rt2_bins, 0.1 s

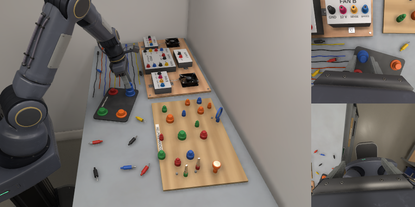R 303 54 324, 0 0 -100, 0 -100 0, 110. L -123 589 74, 10 22 -97, 91 -42 0, 40. Base. Camera 711 338 671, -70 32 -64, 44 90 -3

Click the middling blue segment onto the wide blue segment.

0 128 128 128 128 128 128 0 132 128 136 128 128 128 162 128 128 128
